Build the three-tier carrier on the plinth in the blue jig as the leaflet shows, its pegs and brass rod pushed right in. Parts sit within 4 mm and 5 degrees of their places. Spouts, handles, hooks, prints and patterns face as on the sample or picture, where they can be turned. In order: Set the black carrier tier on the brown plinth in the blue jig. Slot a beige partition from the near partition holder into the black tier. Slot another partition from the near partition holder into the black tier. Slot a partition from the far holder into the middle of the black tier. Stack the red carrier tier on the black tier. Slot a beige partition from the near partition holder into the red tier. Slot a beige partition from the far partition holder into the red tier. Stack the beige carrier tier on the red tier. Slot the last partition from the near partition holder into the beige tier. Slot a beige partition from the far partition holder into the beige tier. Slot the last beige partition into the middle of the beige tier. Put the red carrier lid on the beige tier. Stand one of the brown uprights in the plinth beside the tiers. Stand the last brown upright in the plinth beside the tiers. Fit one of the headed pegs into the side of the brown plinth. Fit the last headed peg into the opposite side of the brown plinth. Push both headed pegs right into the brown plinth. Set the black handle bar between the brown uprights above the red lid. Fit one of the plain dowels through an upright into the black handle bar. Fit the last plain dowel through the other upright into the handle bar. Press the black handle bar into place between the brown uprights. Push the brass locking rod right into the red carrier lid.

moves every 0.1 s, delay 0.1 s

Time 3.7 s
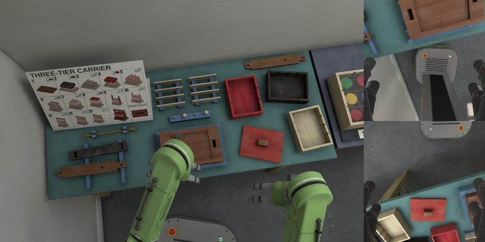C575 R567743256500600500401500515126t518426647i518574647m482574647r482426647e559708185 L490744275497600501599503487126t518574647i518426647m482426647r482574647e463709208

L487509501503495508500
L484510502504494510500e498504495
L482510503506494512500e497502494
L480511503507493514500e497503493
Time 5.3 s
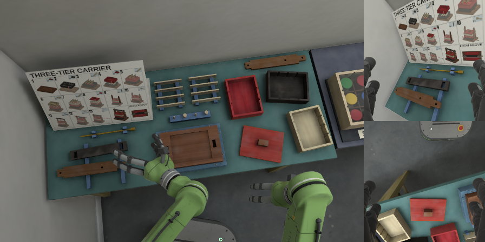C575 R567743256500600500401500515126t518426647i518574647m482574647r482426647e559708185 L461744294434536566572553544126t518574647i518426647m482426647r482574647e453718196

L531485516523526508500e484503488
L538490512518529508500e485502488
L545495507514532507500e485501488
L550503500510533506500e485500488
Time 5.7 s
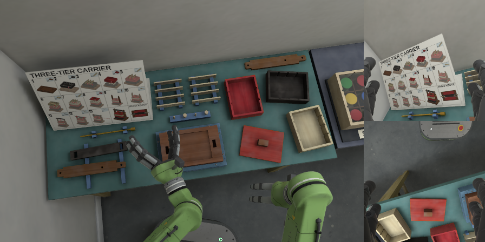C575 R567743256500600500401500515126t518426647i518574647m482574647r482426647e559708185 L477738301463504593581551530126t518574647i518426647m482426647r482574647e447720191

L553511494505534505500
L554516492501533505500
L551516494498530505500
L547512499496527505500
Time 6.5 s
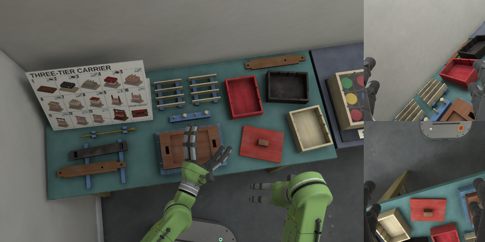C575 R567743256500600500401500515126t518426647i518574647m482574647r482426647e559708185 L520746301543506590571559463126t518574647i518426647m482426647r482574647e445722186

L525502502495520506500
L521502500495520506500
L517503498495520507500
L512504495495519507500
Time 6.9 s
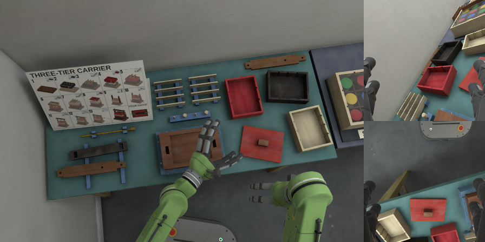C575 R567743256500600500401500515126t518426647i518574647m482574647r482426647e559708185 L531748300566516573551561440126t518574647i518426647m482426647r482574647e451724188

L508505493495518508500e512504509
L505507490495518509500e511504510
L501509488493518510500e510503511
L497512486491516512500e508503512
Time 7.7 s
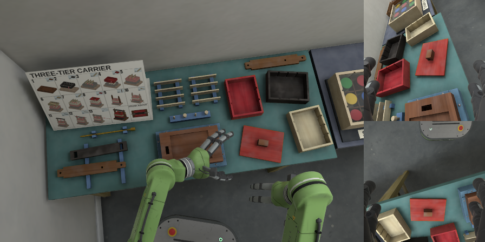C575 R567743256500600500401500515126t518426647i518574647m482574647r482426647e559708185 L531759289579554529498550413126t518574647i518426647m482426647r482574647e459726196

L470517491489505519500e504501512
L467515493489503520500e504500512
L464512495490501520500e503501511
L461510496492499520500e503501510
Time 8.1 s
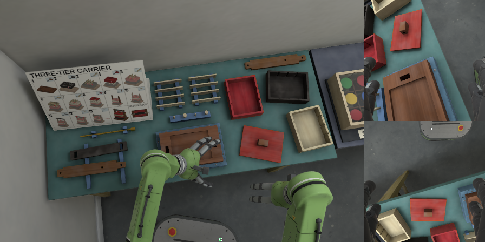C575 R567743256500600500401500515126t518426647i518574647m482574647r482426647e559708185 L517767285562577514481533407126t518574647i518426647m482426647r482574647e461726201

L460508497492498519500e502499510
Re500499500 L461505498493498518500e502499510
L461502499494497518500e502499510
L463500499495497517500e501499508
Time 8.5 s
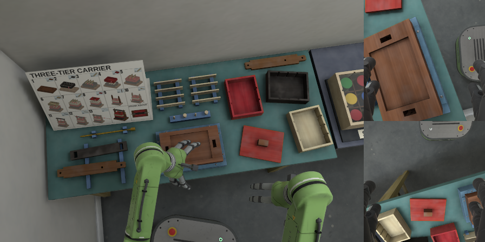C575 R567743256500600500401500515126t518426647i518574647m482574647r482426647e559708185 L499771284539592506477516404126t518574647i518426647m482426647r482574647e462727204

L465498500496497516500e501500508
L467497499497496515500e501501507
L470496499497496513500e501499506
L473496500498497512500e501498506
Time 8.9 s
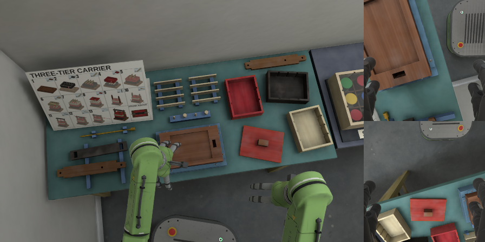C575 R567743256500600500401500515126t518426647i518574647m482574647r482426647e559708185 L483771283518598503480506402126t518574647i518426647m482426647r482574647e462727207

L477496500498497510500e501499505
L481496499498498508500e500500504
L485496499499498507500e500500503
L489497500500498505500e500500502
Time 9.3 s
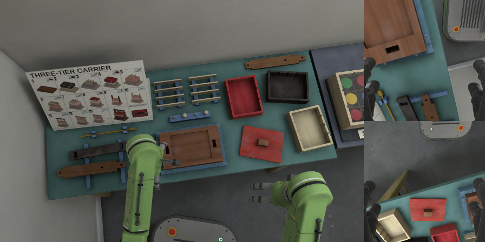C575 R567743256500600500401500515126t518426647i518574647m482574647r482426647e559708185 L474769284504600500484501401126t518574647i518426647m482426647r482574647e463726209

L493498500500499503500e500501502
L497498499
L499499499500500501500
hold
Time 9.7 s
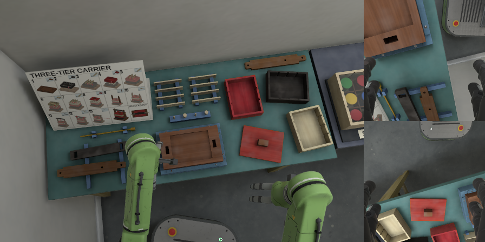C575 R567743256500600500401500515126t518426647i518574647m482574647r482426647e559708185 L471768284500600500485500401126t518574647i518426647m482426647r482574647e463726210

hold
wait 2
L500499498
hold
hold
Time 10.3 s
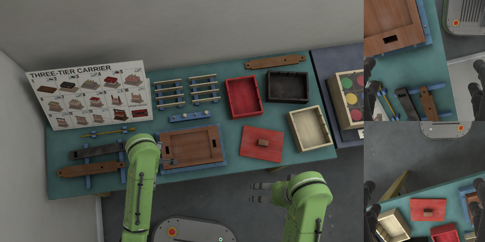C575 R567743256500600500401500515126t518426647i518574647m482574647r482426647e559708185 L471768283500600500485500401126t518574647i518426647m482426647r482574647e463726210

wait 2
R500500499500499499500
R501502499500496498500
R502504499500494497500
R503505498500492496500
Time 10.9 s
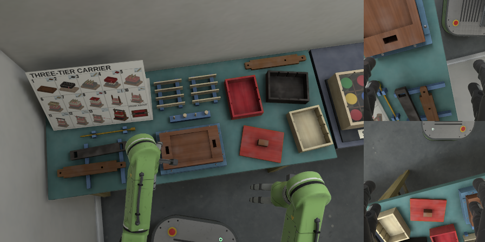C575 R568744256502600500401502511126t518426647i518574647m482574647r482426647e559709185 L471768283500600500485500401126t518574647i518426647m482426647r482574647e463726210

R504507498500489494500
R504508499500486493500e501502495
R505509500500484492500
R505510501500481490500
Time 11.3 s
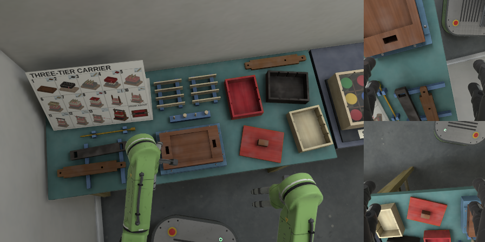C575 R570747256511599501401511494126t518426647i518574647m482574647r482426647e559710183 L471768283500600500485500401126t518574647i518426647m482426647r482574647e463726210

R506511502501479489500
R506510505501476488500
R505510507501474487500
R502510509501472486500e505504489
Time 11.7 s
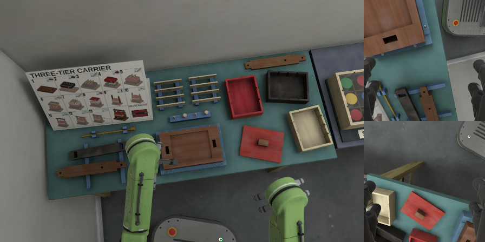C575 R573751258527596508412527462126t518426647i518574647m482574647r482426647e560713180 L471768283500600500485500401126t518574647i518426647m482426647r482574647e463726210

R500509512502470485500e506505488 Le500498500
R498508515502467484500
R494506518503465484500
R488504520504463483500
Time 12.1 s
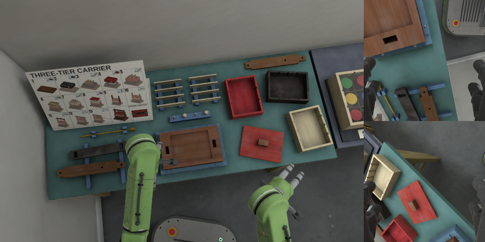C575 R573755265540588525447545428126t518426647i518574647m482574647r482426647e563716176 L471768283500600500485500401126t518574647i518426647m482426647r482574647e463726210

R482503521505462482500
R477501521506461481500
R473498520508459479500
R470495517509458477500
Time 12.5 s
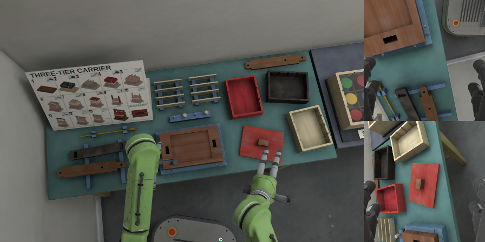C575 R565755275540573555507557418126t518426647i518574647m482574647r482426647e568719171 L471768283500600500485500401126t518574647i518426647m482426647r482574647e463726210

R469491514510458474500
R471486511511459470500
R477480506513460464500
R485473502516463458500
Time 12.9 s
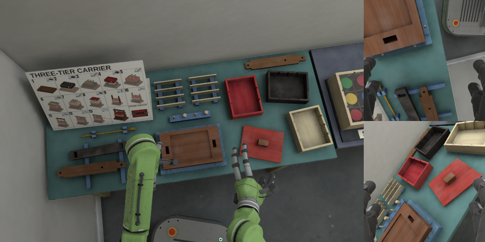C575 R552750282523550584573548451126t518426647i518574647m482574647r482426647e576719164 L471768283500600500485500401126t518574647i518426647m482426647r482574647e463726210

R492467497518468452500
R497462495520473450500
R497460494521478451500
R492462494520482454500
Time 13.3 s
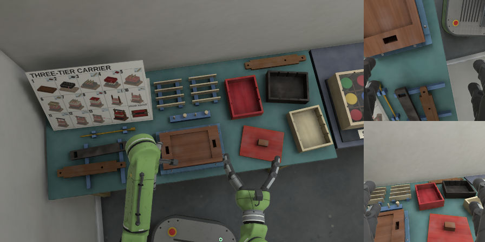C575 R547735281503516599599489498126t518426647i518574647m482574647r482426647e581717153 L471768283500600500485500401126t518574647i518426647m482426647r482574647e463726210

R486467495518483460500
R481475496516483467500
R475483496513483472500 L500500500
R470491496510481476500e478513497
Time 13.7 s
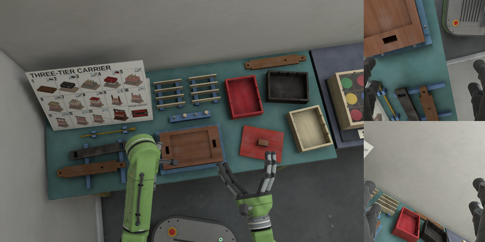C575 R540722279480495598576437512126t518426647i518574647m482574647r482426647e575718145 L471768283500600500485500401126t518574647i518426647m482426647r482574647e463726210

R466498494507479478500e478507501
R462503490505477479500e482505505
R459513485500475480500e487505508
R458517480497473481500e491504511
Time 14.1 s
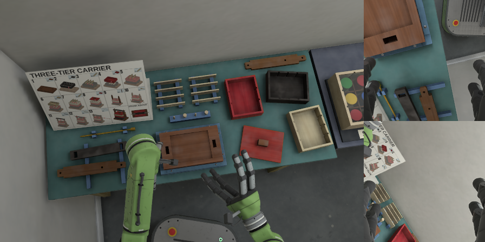C575 R523723275449498586546415525126t518426647i518574647m482574647r482426647e568722145 L471768283500600500485500401126t518574647i518426647m482426647r482574647e463726210

R458521475496472481500e495503513 Le500503501
R461525470495471480500e499503516
R466527467493471480500
R474527466492473479500
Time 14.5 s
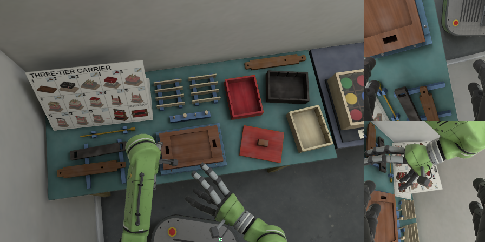C575 R505733262422522558505409542126t518426647i518574647m482574647r482426647e567723149 L471768283500600500485500401126t518574647i518426647m482426647r482574647e463726210

R483528465492475478500
R492528467492477478500
R501526470493479478500
R508524474494481477500
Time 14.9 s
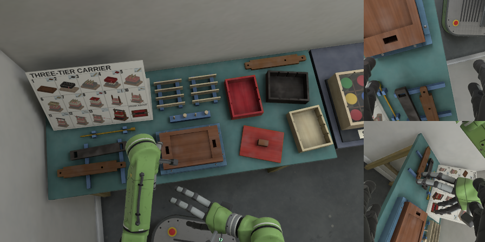C575 R499746247419553525462420545126t518426647i518574647m482574647r482426647e569724156 L471768283500600500485500401126t518574647i518426647m482426647r482574647e463726210

R514521478495484476500
R519518482496486477500
R523515487497488478500
R525512491498489478500
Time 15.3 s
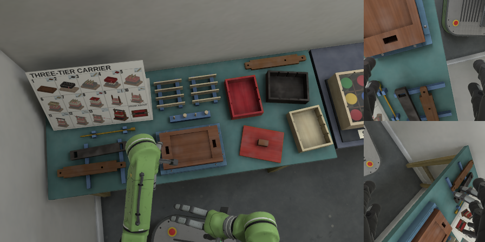C575 R506756237438578504428441537126t518426647i518574647m482574647r482426647e570723163 L471768283500600500485500401126t518574647i518426647m482426647r482574647e463726210

R527508495499491478500
R527504498500492480500
R526502500501493482500
R524499502501495483500
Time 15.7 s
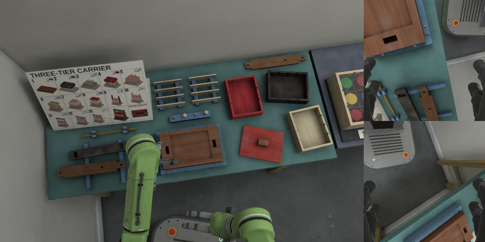C575 R518760235464593497409466526126t518426647i518574647m482574647r482426647e570721168 L471768283500600500485500401126t518574647i518426647m482426647r482574647e463726210

R522497503501496484500
R521497504502496486500
R518496504502496488500
R515495504502497489500
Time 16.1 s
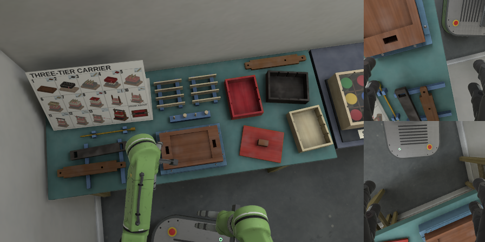C575 R528759236486599497403486519126t518426647i518574647m482574647r482426647e569719171 L471768283500600500485500401126t518574647i518426647m482426647r482574647e463726210

R513495504502498491500
R510496503502498493500
R507497502501499495500
R504498501501500497500
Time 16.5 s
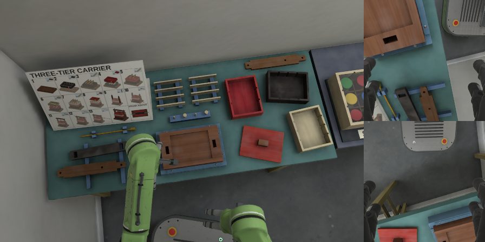C575 R534757238498600499401498515126t518426647i518574647m482574647r482426647e569717173 L471768283500600500485500401126t518574647i518426647m482426647r482574647e463726210

R502499500
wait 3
Rt500498499i500502499m500502499r500498499
Rt500491495i500509495m500509495r500491495
Rt500482488i500519489m500519489r500481489
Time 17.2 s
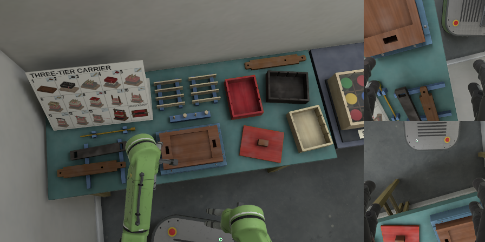C575 R535757239500600500401500515126t518426646i518574647m482574647r482426647e569716173 L471768283500600500485500401126t518574647i518426647m482426647r482574647e463726210

Rt500476483i500524485m500524485r500476485
Rt500482485i500520486m500520486r500480486
hold
Rt500497497
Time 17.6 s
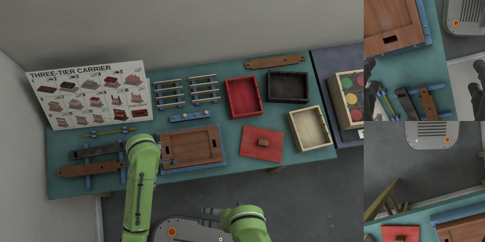C575 R535757239500600500401500515126t518401630i518597633m482597633r482403633e569716174 L471768283500600500485500401126t518574647i518426647m482426647r482574647e463726210

Rt500499499
hold
B503500503
B512502511
B524504523
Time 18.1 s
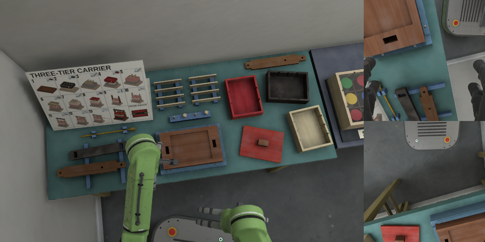C575 R534757239500600500401500515126t518399627i518601630m482601630r482399630e569716174 L471768283500600500485500401126t518574647i518426647m482426647r482574647e463726210

B536506534
B545507543
B550508548
B553509550
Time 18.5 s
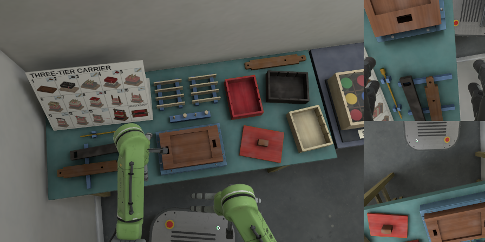C575 R529757254499600500400499506126t518399627i518601630m482601630r482399630e569717194 L461768293500600500495500400126t518574647i518426647m482426647r482574647e459726220

B552510549
B546509545
B539507538
B529504528
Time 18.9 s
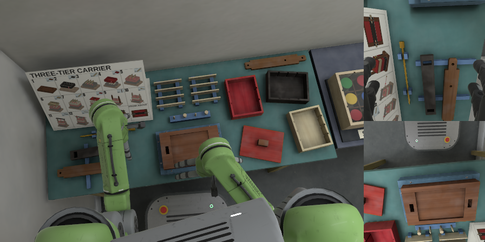C575 R516757281500600499400500491126t518399627i518601630m482601630r482399630e565716225 L443769309500600500509500400126t518574647i518426647m482426647r482574647e453726234

B517502517
hold
hold
hold
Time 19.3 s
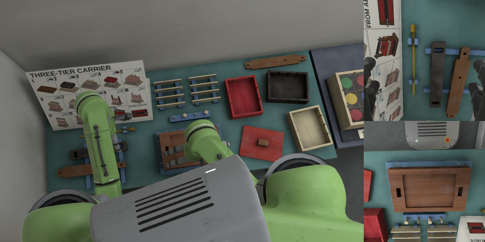C575 R510757289500600499401500485126t518399627i518601630m482601630r482399630e563716237 L435769313500600500515500401126t518574647i518426647m482426647r482574647e450726239

hold
hold
hold
hold
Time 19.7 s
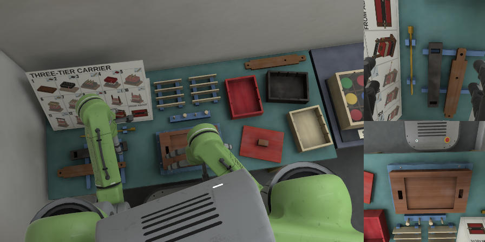C575 R511757288500600500401500486126t518399627i518601630m482601630r482399630e563716236 L436768312500600500515500401126t518574647i518426647m482426647r482574647e450726240

hold
hold
R501499498
R502500500500499500500t500505504i500495503m500495503r500505503
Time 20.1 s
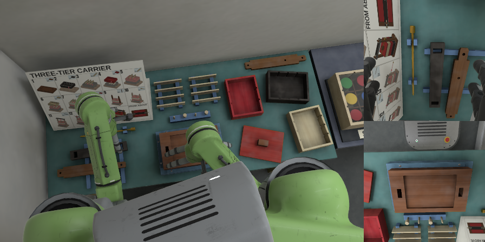C575 R510757289500600500401500486126t518399627i518601630m482601630r482399630e563716237 L436768313500600500515500401126t518574647i518426647m482426647r482574647e450726240

R504501506500497500500t500510509i500489507m500489507r500511507
R509502514500494500500t500512510i500487508m500487508r500513508
R516503525500490500500t500512510i500488508m500488508r500512508
R522504533500487500500t500512508i500490507m500490507r500510507
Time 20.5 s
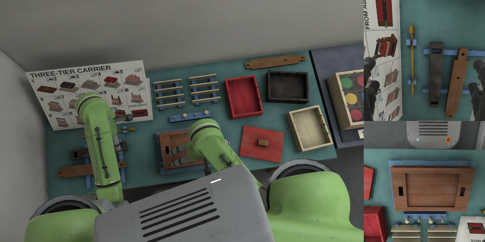C575 R512757291500600500402500481126t518408635i518591636m482591636r482409636e561717236 L436768313500600500515500401126t518574647i518426647m482426647r482574647e450726240

R525504538500485499500t500505504i500495504m500495504r500505504
R527504540501483499500t500504502i500495503m500495503r500505503e481506518
R528505542501482499500t500500499i500496502m500496502r500504502e484503521
R528505542501483499500t500507503i500486506m500486506r500514506e487501525
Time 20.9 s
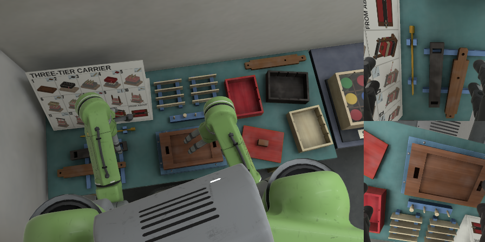C575 R523759307500600499408499460126t518418642i518583642m482583642r482417642e553721241 L436768313500600500515500401126t518574647i518426647m482426647r482574647e450726240

R528504542501483499500t500502501i500498501m500498501r500502501e490499528
R528505541501483499500t500505502i500491503m500491503r500509503e493500529
R530505539501483499500t500498500i500505498m500505498r500495498e496500530
R532506537501482499500e499502530
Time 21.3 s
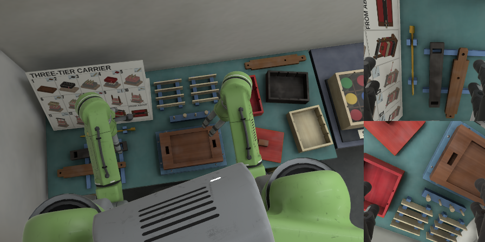C575 R535762325501600498422499438126t518422644i518575645m482575645r482425645e548720253 L436768313500600500515500401126t518574647i518426647m482426647r482574647e450726240

R534508534502482499500
R537510530502482499500
R540511526501482499500
R542512523501483499500
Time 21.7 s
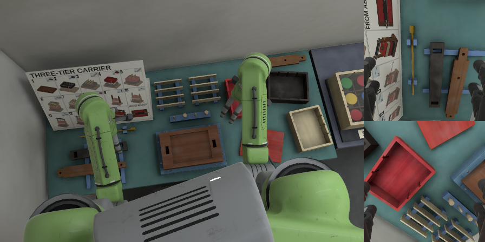C575 R550766340501600499441500419126t518420644i518579644m482579644r482421644e548722266 L436768313500600500515500401126t518574647i518426647m482426647r482574647e450726240

R544512521501483499500
R545513519501483499500
R544514519501482499500
R543514519501483499500
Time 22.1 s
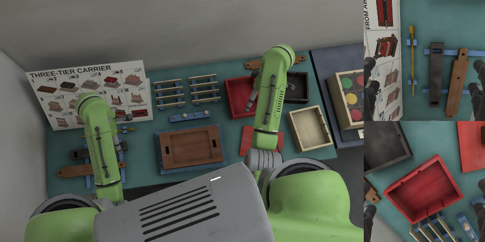C575 R568771350501600499463500407126t518420644i518579644m482579644r482421644e553725276 L436768313500600500515500401126t518574647i518426647m482426647r482574647e450726240

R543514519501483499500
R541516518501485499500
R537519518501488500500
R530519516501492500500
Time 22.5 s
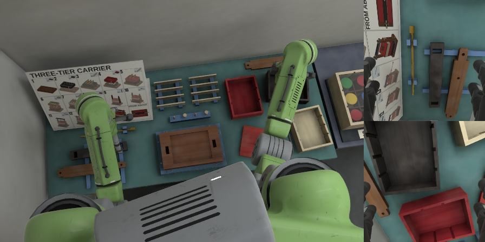C575 R587778358501600499487499401126t518420644i518579644m482579644r482421644e561725286 L436768313500600500515500401126t518574647i518426647m482426647r482574647e450726239

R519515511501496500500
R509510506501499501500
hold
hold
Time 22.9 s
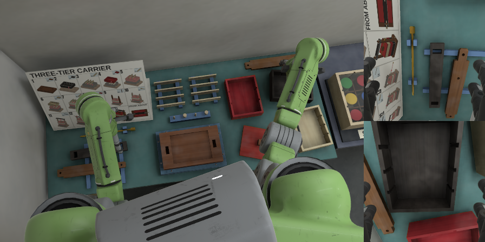C575 R596785364499600499495499400126t518420644i518579644m482579644r482421644e566723293 L436768313500600500515500401126t518574647i518426647m482426647r482574647e450726239

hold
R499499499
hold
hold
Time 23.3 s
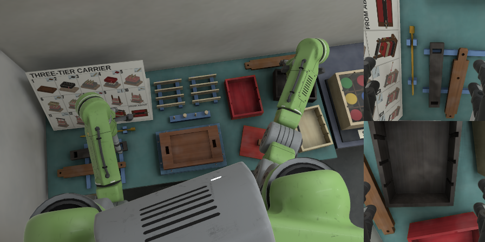C575 R596785364500600500494500400126t518420644i518579644m482579644r482421644e566723293 L436768313500600500515500401126t518574647i518426647m482426647r482574647e450726239

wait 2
R506498500
R513498502
R516499503
R515499503501500499500
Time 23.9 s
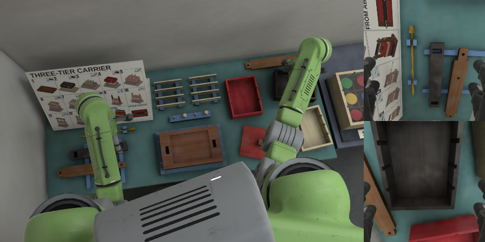C575 R599785364500600500494500400126t518420644i518579644m482579644r482421644e568723294 L436768313500600500515500401126t518574647i518426647m482426647r482574647e450726239

R510498501
hold
hold
R498499499
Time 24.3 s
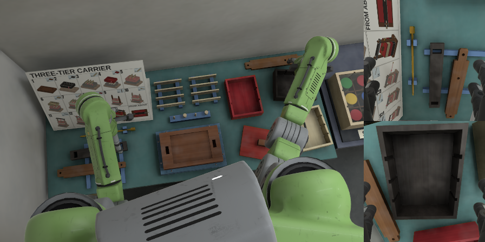C575 R604785365500600501494501400126t518420644i518579644m482579644r482421644e570721295 L436768313500600500515500401126t518574647i518426647m482426647r482574647e450726239

R499500499
R499505499
R499511499
R499518500
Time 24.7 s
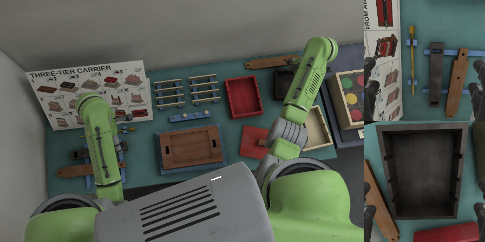C575 R604786365500600501494501400126t518420644i518579644m482579644r482421644e570722295 L436768313500600500515500401126t518574647i518426647m482426647r482574647e450726239

R499523500500500500500
R499519499
R499511499t500507503i500497502m500497502r500503502
R499505499t500513503i500492503m500492503r500508503
